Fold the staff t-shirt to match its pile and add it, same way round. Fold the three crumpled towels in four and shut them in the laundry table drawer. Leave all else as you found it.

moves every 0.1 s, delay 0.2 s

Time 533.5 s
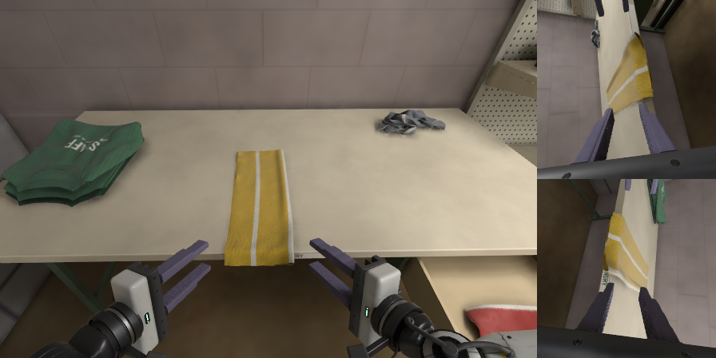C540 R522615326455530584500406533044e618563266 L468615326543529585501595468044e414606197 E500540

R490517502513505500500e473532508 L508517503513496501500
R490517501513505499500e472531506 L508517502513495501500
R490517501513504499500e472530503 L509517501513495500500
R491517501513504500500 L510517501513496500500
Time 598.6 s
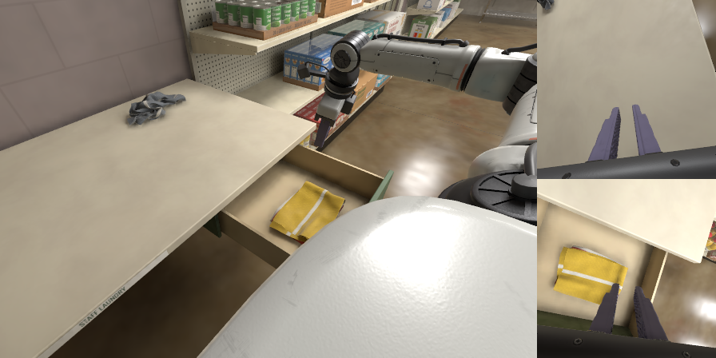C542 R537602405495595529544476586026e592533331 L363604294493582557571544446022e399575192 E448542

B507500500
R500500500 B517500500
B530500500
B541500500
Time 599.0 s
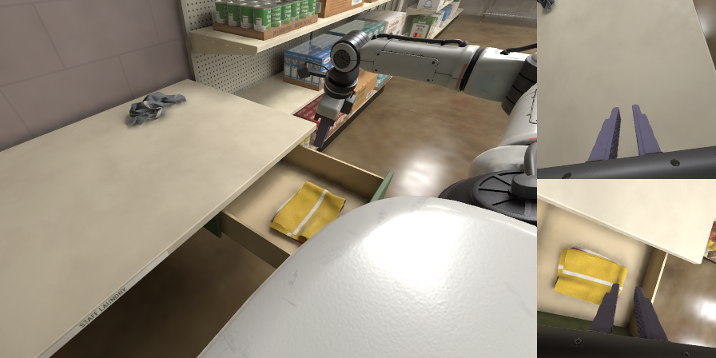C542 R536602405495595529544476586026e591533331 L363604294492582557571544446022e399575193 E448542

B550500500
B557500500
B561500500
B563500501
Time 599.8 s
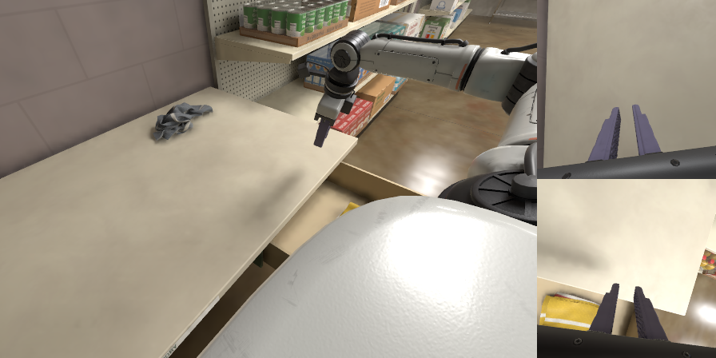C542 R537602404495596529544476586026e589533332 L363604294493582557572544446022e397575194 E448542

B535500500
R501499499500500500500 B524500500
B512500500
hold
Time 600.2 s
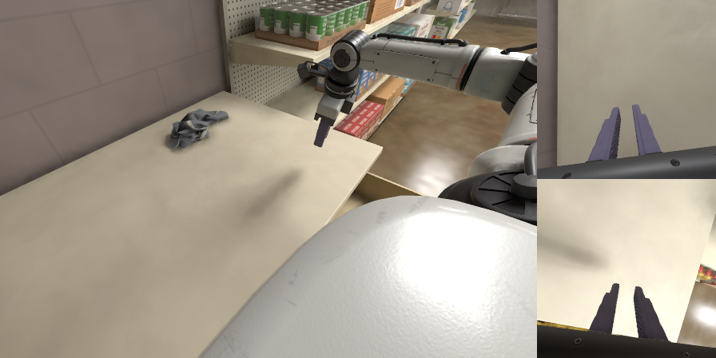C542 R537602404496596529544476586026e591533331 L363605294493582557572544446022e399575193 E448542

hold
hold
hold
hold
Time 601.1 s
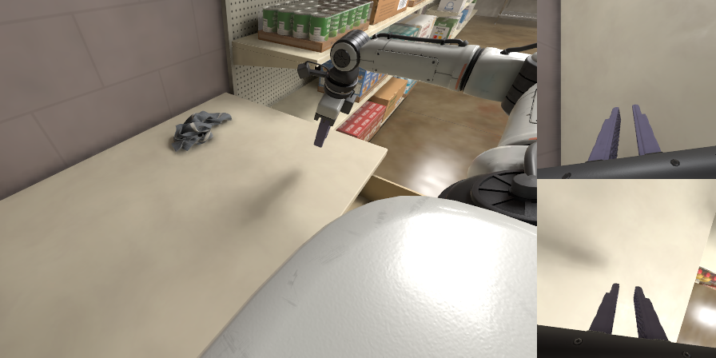C542 R537602404495596529545476586026e592533330 L363604295493582557571544446022e399575193 E448542

E575485
E566487
hold
hold
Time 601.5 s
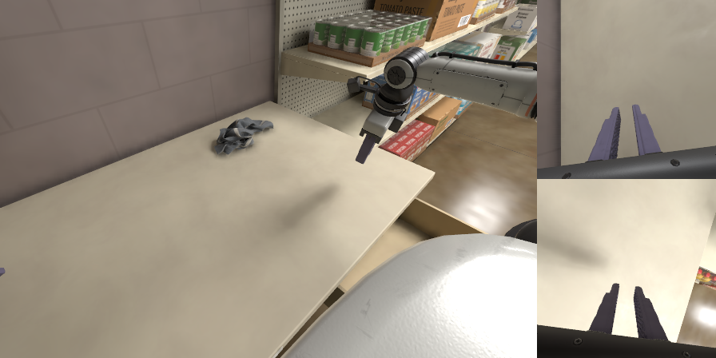C539 R579603389503596529564476573026e614534304 L383605325507582557556544430022e393576217 E462539

hold
hold
hold
hold
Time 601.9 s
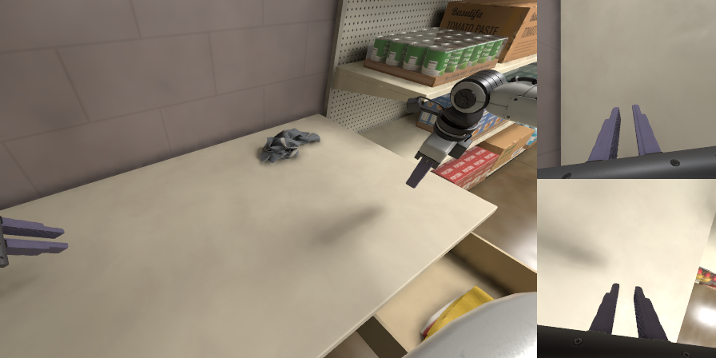C538 R595603380506596529571476566026e621535292 L394606336512582556549544425022e393576228 E468538

hold
R480496505502494497510
R460493509504488494500
R452491511504486492500
R453491511504486492500
R453491511504486493500
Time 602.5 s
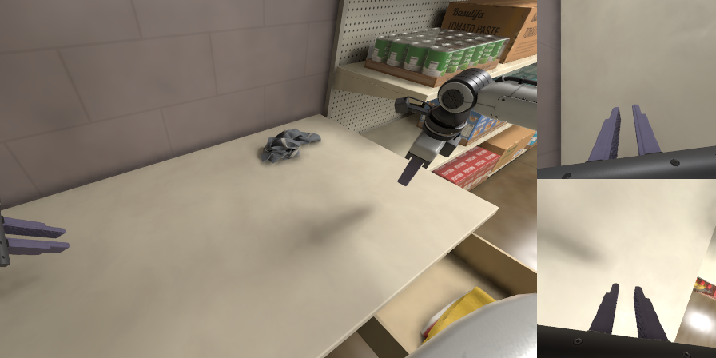C538 R584601383508594533561469573028e617537298 L394606336512582556549544425022e393576228 E468538

R453491511504486493500
R453492511505486493500
R453491512505486493500
R454491511504486493500
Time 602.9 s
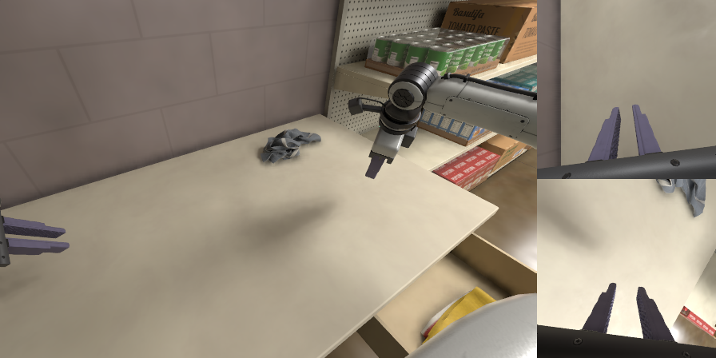C538 R563597388511591541541459582036e608542309 L394606336512582556549544425022e393576228 E468538

R454492511504486493500
R458498513505486495500e476505517
R462504515506486496500e480503513
R465506515506486497500
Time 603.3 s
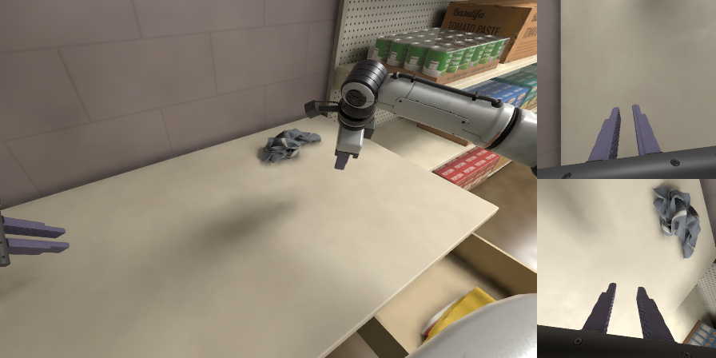C538 R545594392511587548520451585036e598545317 L394606336512582556549544425022e393576228 E468538

R464507515505485498500
R464507514505485498500
R464507514506486498500
R464507514506486497500
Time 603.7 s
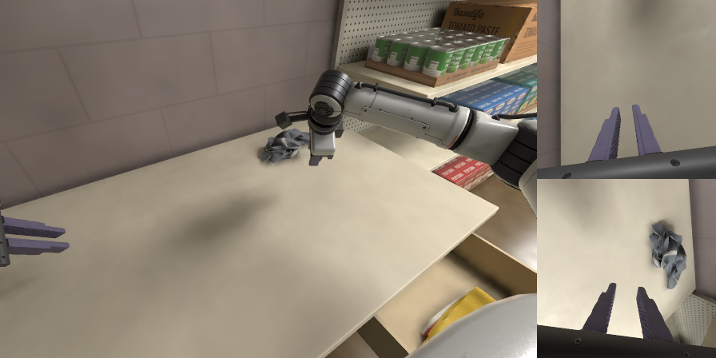C538 R526596400502582557496443582036e588548324 L394606336512582556549544425022e393576228 E468538

R464506514505486497500
R464506514505486498500
R464506514506486498500
R464507514506485498500
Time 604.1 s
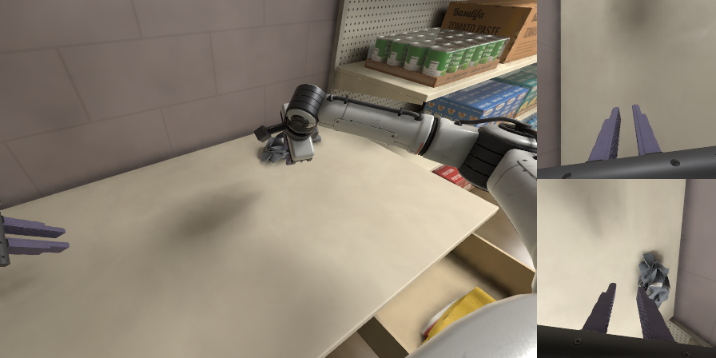C538 R510599406493578563477438575036e579551327 L394606336512582556549544425022e393576228 E468538

R466506513505486498500
R479503508503492498500
hold
hold
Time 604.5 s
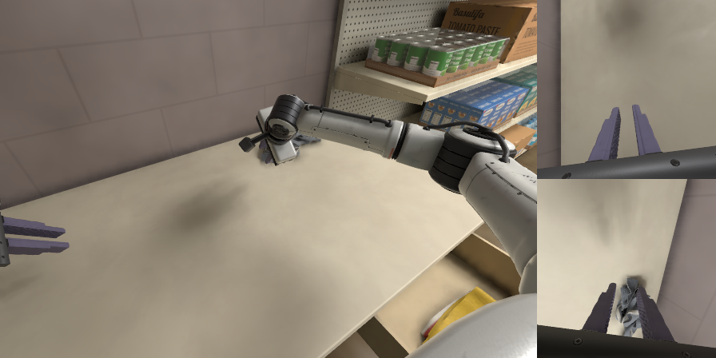C538 R495602412483573566460434563036e571553329 L394606336512582556549544425022e393576228 E468538

hold
hold
hold
hold
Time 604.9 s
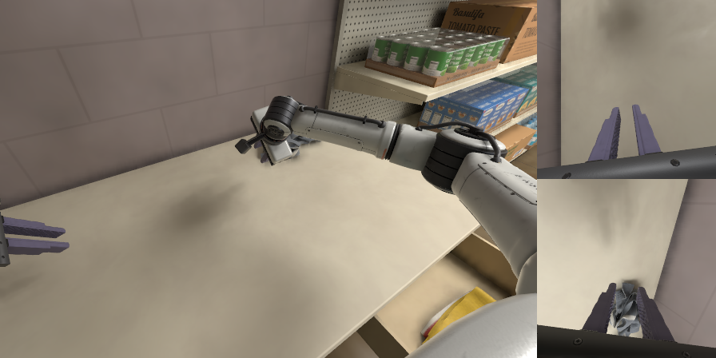C538 R495602412483573566460434563036e571553329 L394606336512582556549544425022e393576228 E468538

R501500499
hold
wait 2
R507507513501500501508
R514512527502500501500
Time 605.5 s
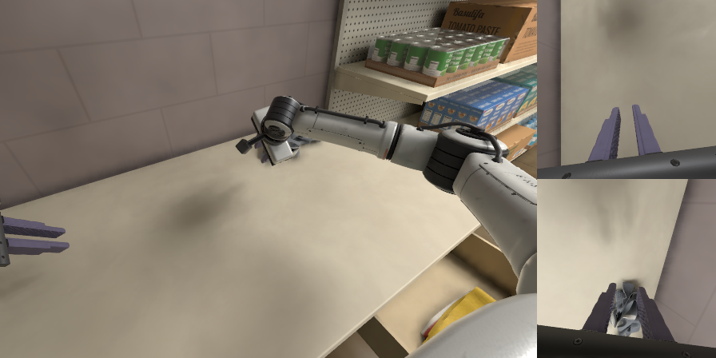C538 R495602412483573566460433563036e571553329 L394606336512582556549544425022e393576228 E468538

R518515533503500501500
R517514532503500501500e497502500
R517513531503500501500
R515512530503500501500
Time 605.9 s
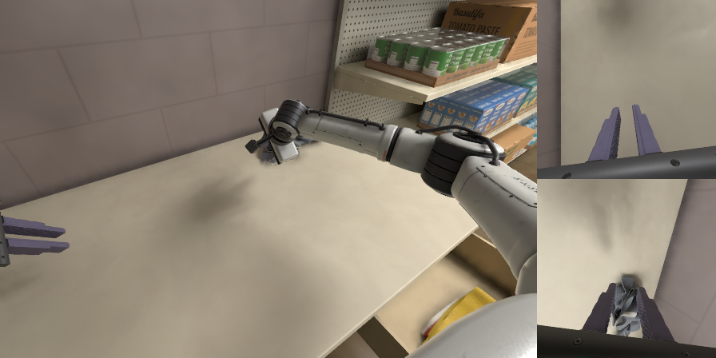C538 R501607423482571568461431561044e570555329 L394606336512582556549544425022e393576228 E468538

R508513523
R500513517
R496513513
R496513513
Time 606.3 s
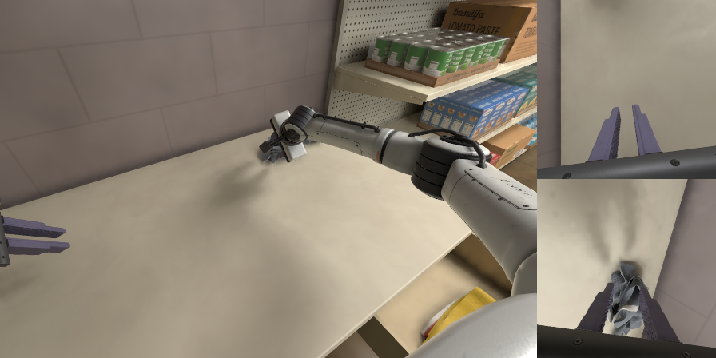C538 R506613435481569570461429559044e564557329 L394606336512582556549544425022e393576228 E468538

R497513513
R497512512
R498507507
hold
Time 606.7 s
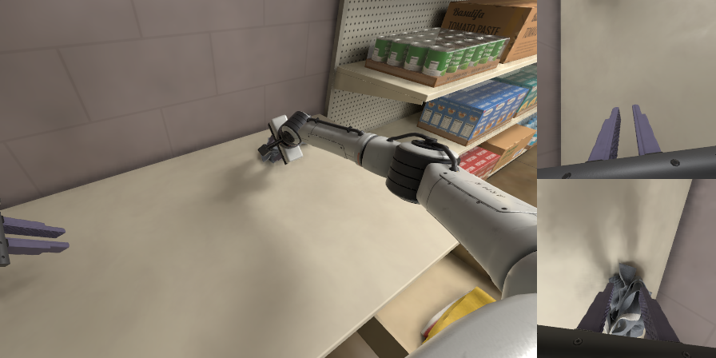C538 R504619441481569570461429559044e554559330 L394606336512582556549544425022e393576228 E468538

hold
hold
hold
R498500496501505502486
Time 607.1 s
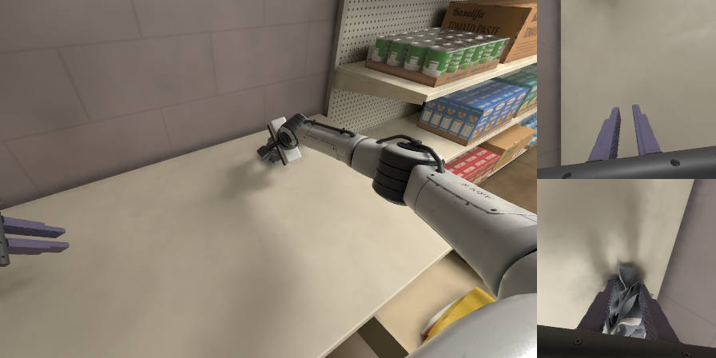C538 R504620442481569570461429559044e553559330 L394606336512582556549544425022e393576228 E468538

R496501492502509504500
R497502490502510504500
R498501491502510504500
R497501490502510504500
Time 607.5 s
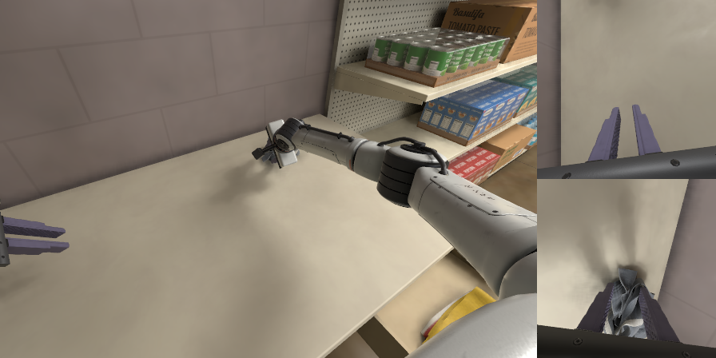C538 R503620439486566574471426561044e556561329 L394606336513582556549544425022e393576228 E468538

R496501490502510504500
R496501494502509504500
R496503496502509504500
R496505497503510504500
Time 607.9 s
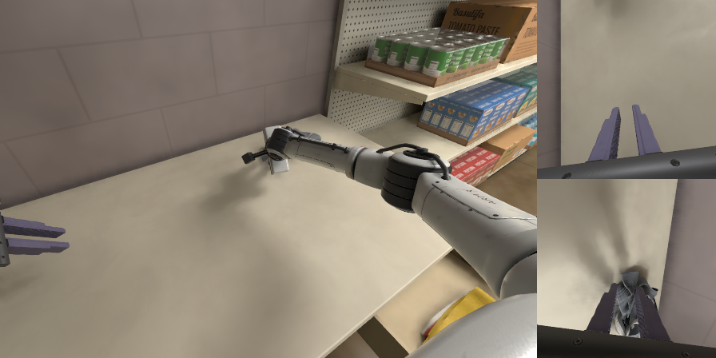C538 R501621435493563577484423561030e556563329 L394606336512582556549544425022e393576228 E468538

R496505497503510504500
R495504497502510504500
R496504498502509504500
R498503502501505502500
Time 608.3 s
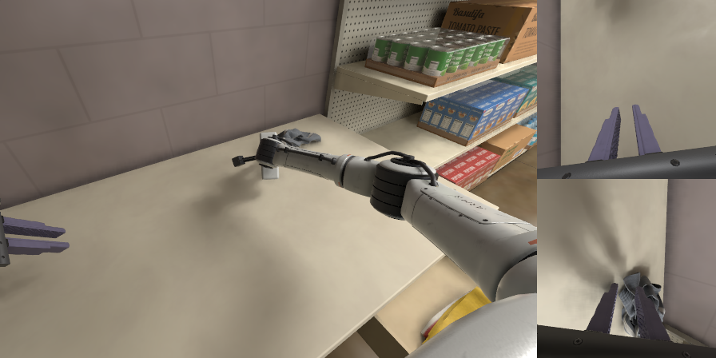C538 R500623434501560580499420560030e551566328 L394606336512582556549544425022e393576228 E468538

R500501507
R500501510
R500501510500500500500
R501501510
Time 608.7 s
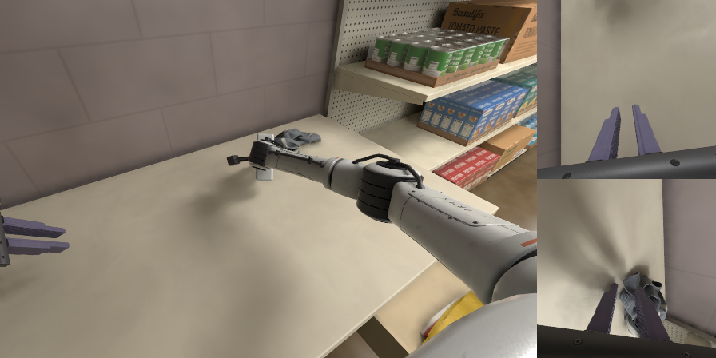C538 R499623436504559581503419559030e545566327 L394606336512582556549544425022e393576228 E468538

R500501510
R500501510
R500501510
R500501510
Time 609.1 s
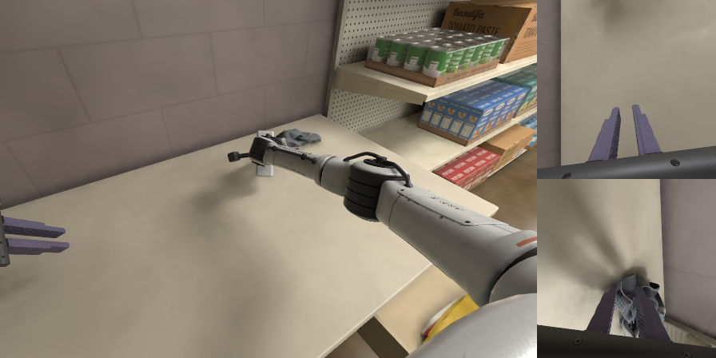C538 R499623440504559581503419559030e539565327 L394606336512582556549544425022e393576228 E468538

R500501509
R500501505
R501501502
hold
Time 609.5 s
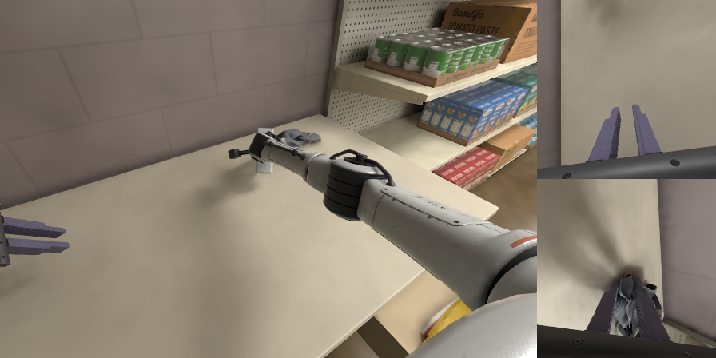C538 R499623443504559581503419559030e532563326 L394606336512582556549544425022e393576228 E468538

hold
hold
R500501501500500500496
hold
hold
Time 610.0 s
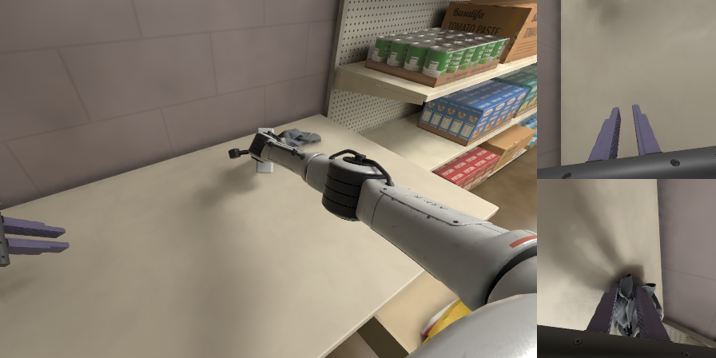C538 R499623443504559581503419559030e531563326 L394606336512582556549544425022e393576228 E468538

hold
hold
R500500500501500500496
hold
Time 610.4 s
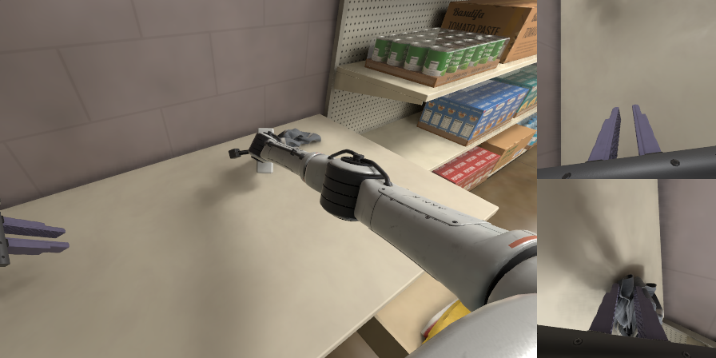C538 R499623443504559581503419559026e531563325 L394606336512582556549544425022e393576228 E468538

R500500500500500500496
R499500500
R499500500500500500496
hold
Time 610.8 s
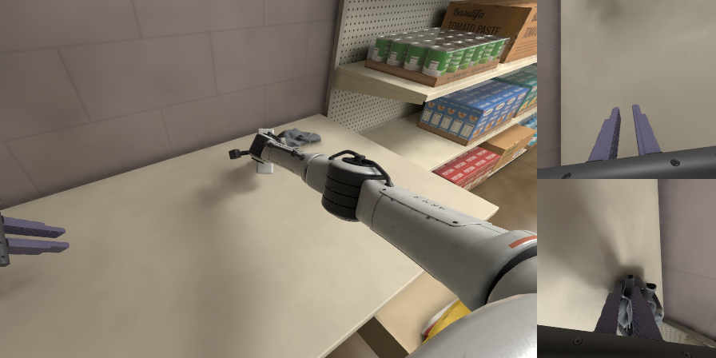C538 R499623443504559581503419559018e532563326 L394606336512582556549544425022e393576228 E468538

R500500500500500500496
hold
R500500500500500500497
R500500500
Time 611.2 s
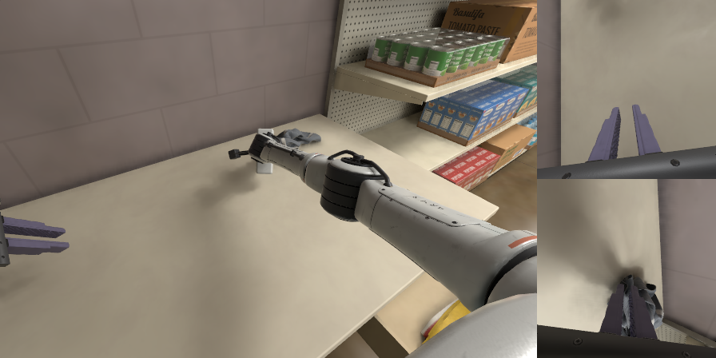C538 R499623443504559581503419559010e531563325 L394606336512582556549544425022e393576228 E468538

R500500500500500500497
hold
hold
hold
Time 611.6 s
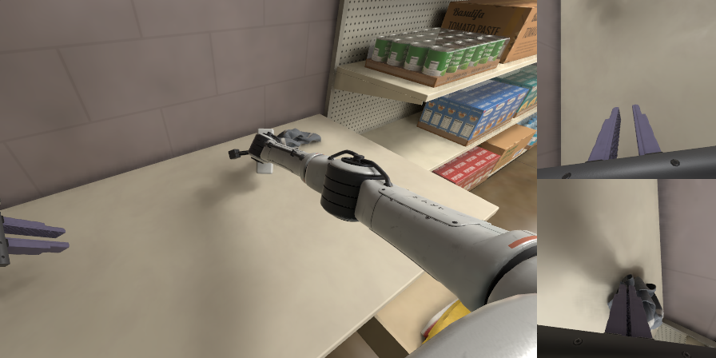C538 R499624443504559581503419559002e531563325 L394606336512582556549544425022e393576228 E468538

hold
R500500500500500500506
R500501500
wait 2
R500501500
hold
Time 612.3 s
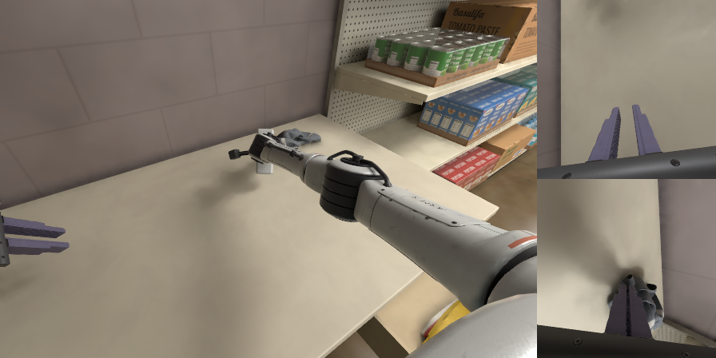C538 R499624443504559581503419559002e531563325 L394606336512582556549544425022e393576228 E468538

hold
hold
R500501500
hold
R500501500
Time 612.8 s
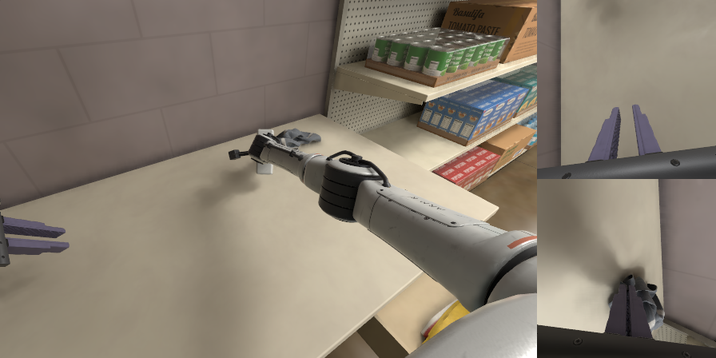C538 R499624443504559581503419559002e530563325 L394606336512582556549544425022e393576228 E468538

hold
R500501500
hold
hold
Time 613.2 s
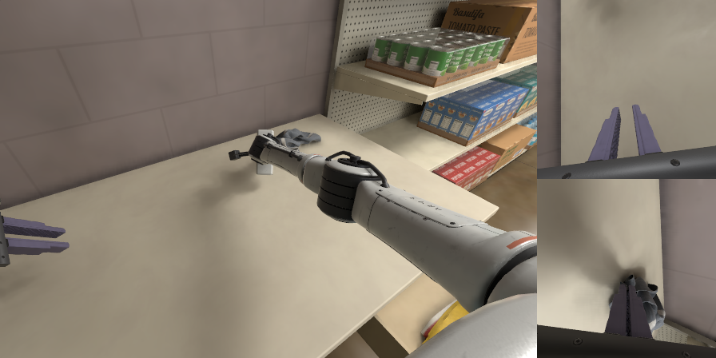C538 R499625443504559581503419559002e530563325 L394606336512582556549544425022e393576228 E468538

hold
R499491498501499500490
R498482494501498500500
R501479492501498500500
R499476490501498500500e532492507
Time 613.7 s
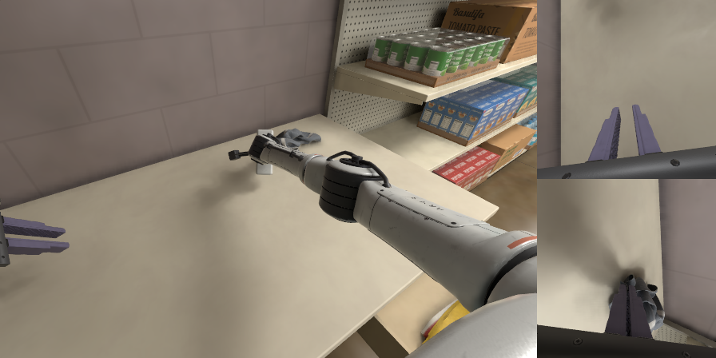C538 R499622443503558581502419558002e538564327 L394606336513582556549544425022e393576228 E468538

R498470488502497500500
R498466487502497500500
R498464488502497500500
R497464488502497500500
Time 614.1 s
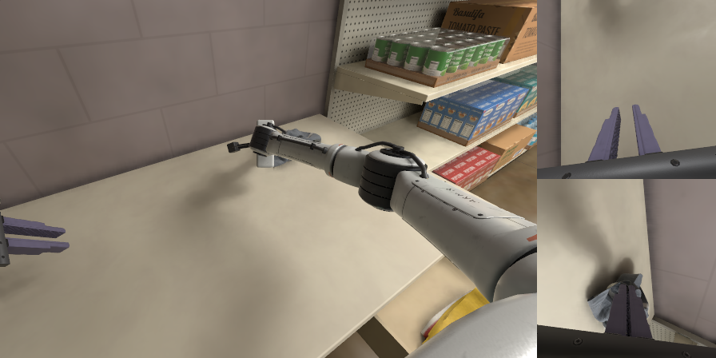C538 R498610438500556583500417556002e552560330 L394606336513582556549544425022e393576228 E468538

R497465487503497500500
R496465486503496500500
R493465485503496499500
R491466484504496497500
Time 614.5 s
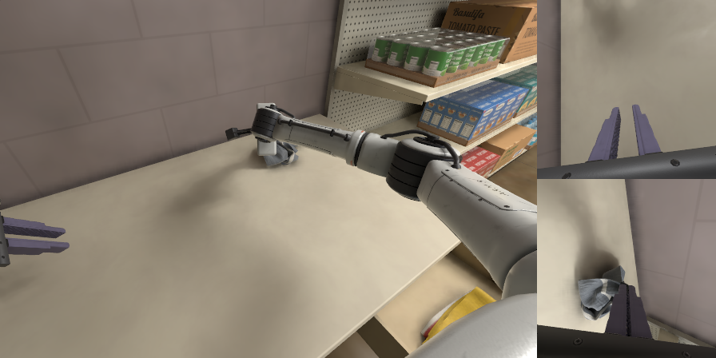C538 R497594432496553585498415553002e561556330 L394606336513582556549544425022e393576228 E468538

R491466483504495497500e508487502
R492466484504495497500e509487501
R491467483504495498500e507488501
R491467483504496498500
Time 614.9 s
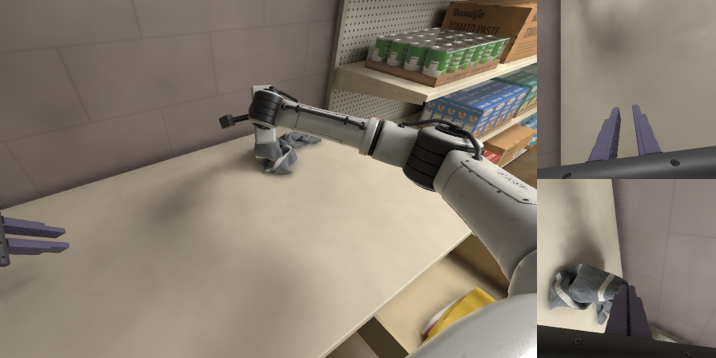C538 R494581425492549587492413548002e565552331 L394606336513582556549544425022e393576228 E468538

R491466483504496497500
R491466483504495497500
R491466484504495498500
R491466484504496498500
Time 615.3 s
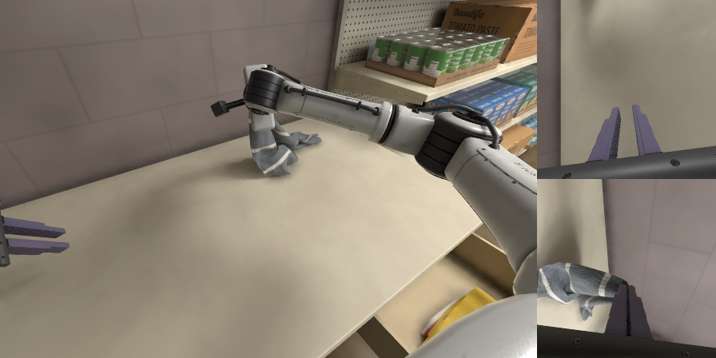C538 R489564417488543589484410542002e568546331 L394606336513582556549544425022e393576228 E468538

R491467483504496497500
R490468482504496499500
R490471481503497501500
R490472480502497502500
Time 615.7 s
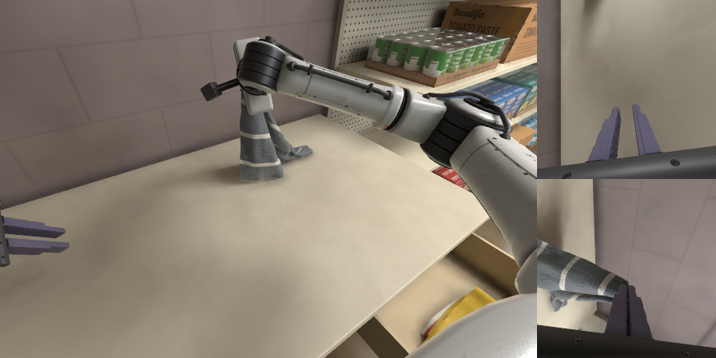C538 R485549409483539591479409535002e568542331 L394606336513582556549544425022e393576228 E468538

R490472480502497502500e498488501
R490473481502497502500e495488501
R490473481501498502500e493489501
R490473480501498502500e492490501
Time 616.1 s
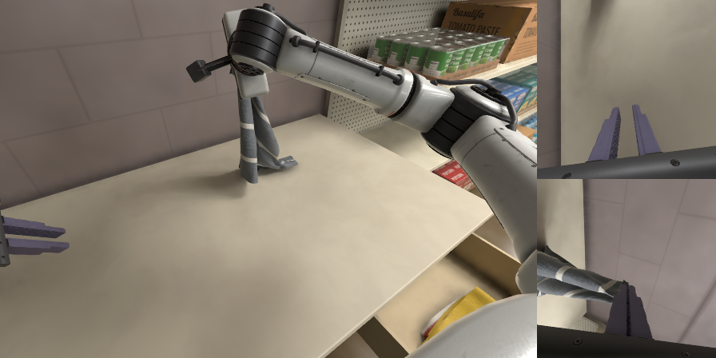C538 R481537401478535591480407531002e566538332 L394606336512582556549544425022e393576228 E468538

R490473480502497502500e494488500
R490473480502497502500
R490472480502498502500
R490472480502498502500
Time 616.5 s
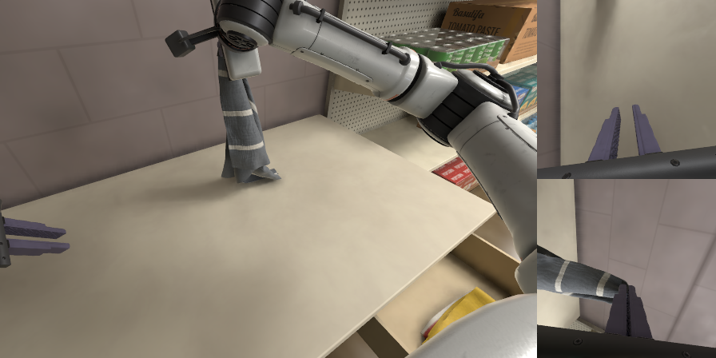C538 R477524392473532591482406528002e563531332 L394606336513582556549544425022e393576228 E468538

R490473480502497502500
R490473480502497502500
R490473481502498503500
R488474480502498502500
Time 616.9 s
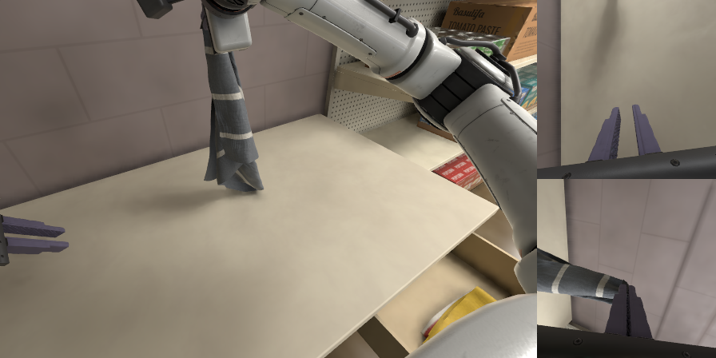C538 R472512383469529590484405525002e559526332 L394605336512582556549544425022e393576228 E468538

R487478478502499501500
R486481477502499501500
R486481477
R486481478501499501500
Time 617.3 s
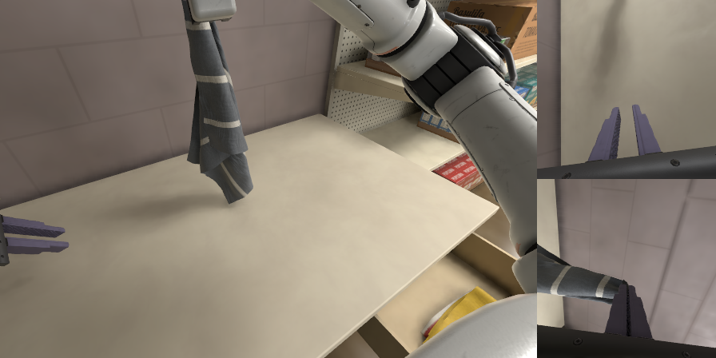C538 R467502373466526590486404522002e551520331 L394605336512582556549544425022e393576228 E468538

R486481478
R486481478502500501500
R486481477502499502500
R486481477
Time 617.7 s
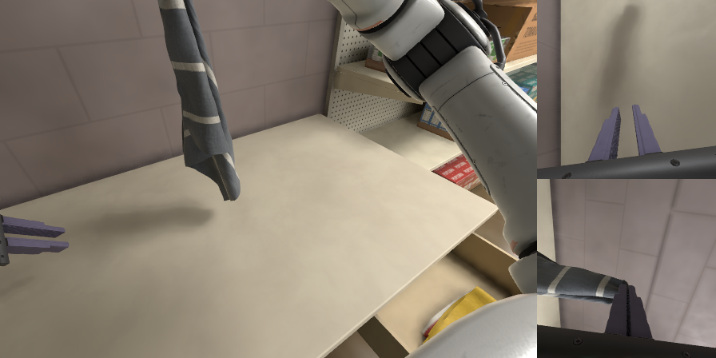C538 R460493364465524590487403521002e543514328 L394605336512582556549544425022e393576228 E468538

R486481477501499501500
R485481477502499501500
R486481477502499501500e484482488
R490486484
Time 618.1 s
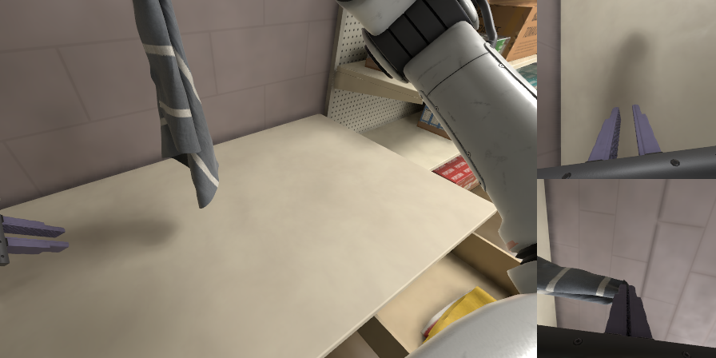C538 R454485353463522590488402519002e534507324 L394605336512582556549544425022e393576228 E468538

R496495493
R499500499
hold
hold
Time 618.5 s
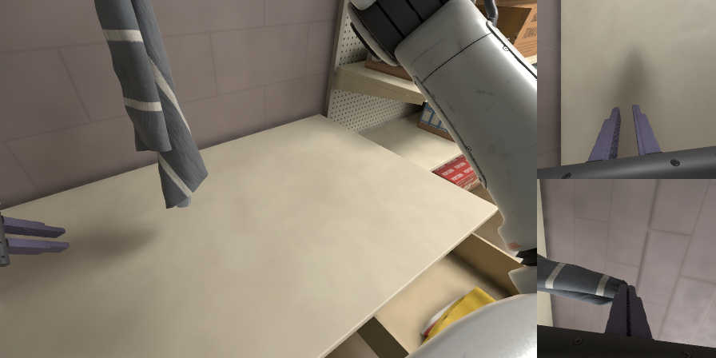C538 R450481348462521590489402518002e531504321 L394606336512582556549544425022e393576228 E468538

R500500500
hold
B495500500
B485500500
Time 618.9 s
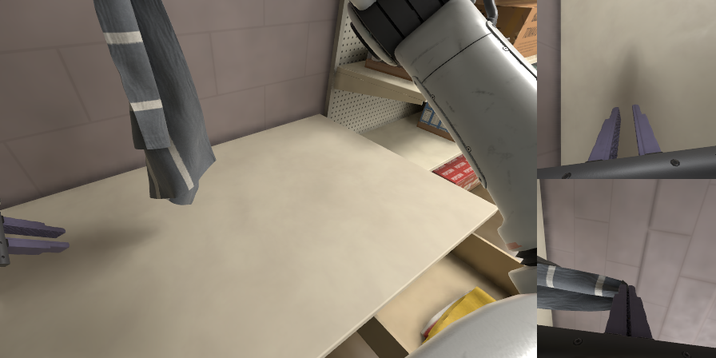C538 R450481348462521590489402518002e531504321 L394606336512582556549544425022e393576228 E468538

B471500499
B458500499
B448500499
B442500499
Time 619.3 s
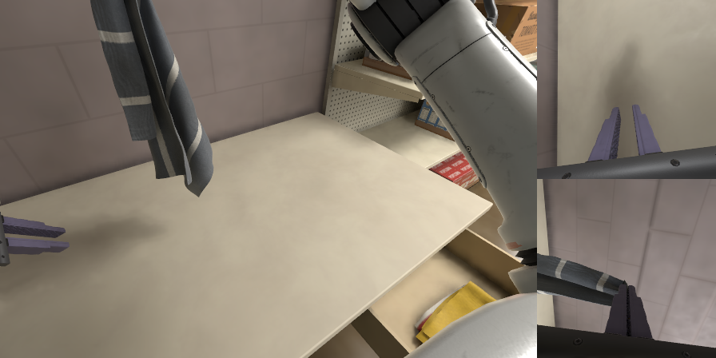C538 R450481348462521590489402518002e533504319 L394606336513582556549544425022e394576225 E468538

B441500499
B443500499
B450500499
B459500499
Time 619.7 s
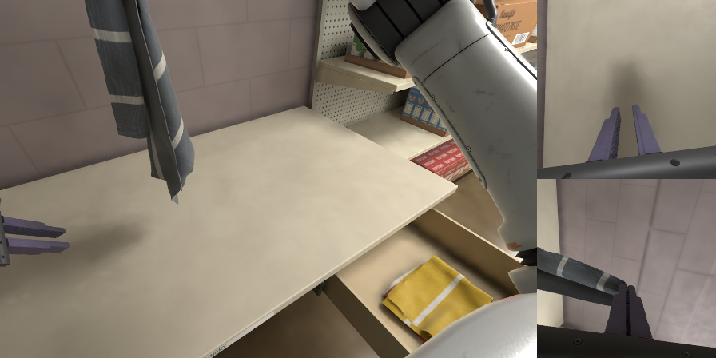C538 R450481348462521590489402518002e531504322 L394606336513582556549544425022e393576228 E468538

B472500499
B486500500
hold
hold
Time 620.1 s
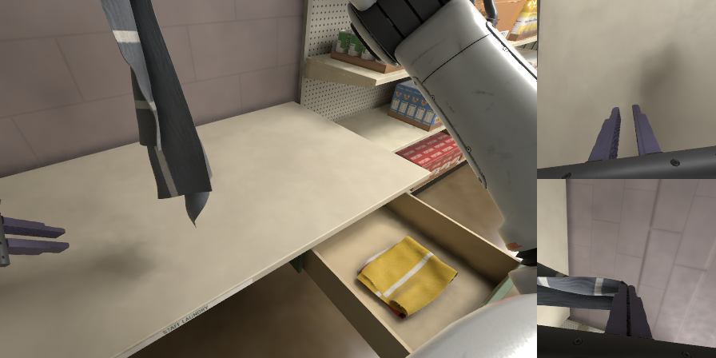C538 R450480348462520590489402517002e531504322 L393605336512582556549545425022e392576228 E468538

hold
hold
hold
hold
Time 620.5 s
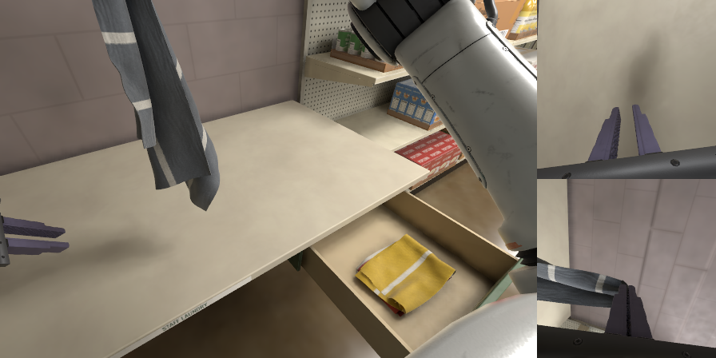C538 R450481348462521590489402518002e531504321 L394606336512582556549544425022e393576228 E468538

hold
hold
hold
hold
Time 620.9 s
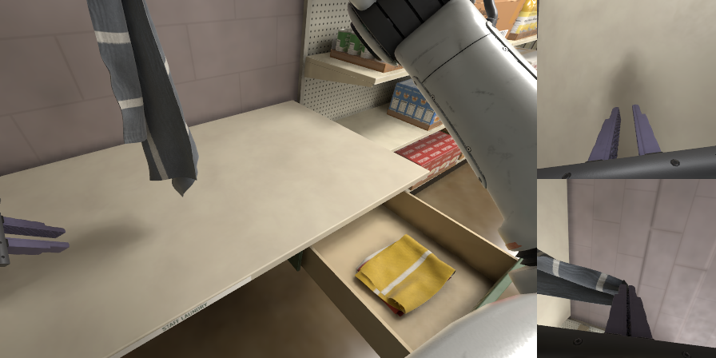C538 R450481348462521590489402518002e531504321 L394606336512582556549544425022e393576228 E468538

E509496
E533484
E565467
E592454
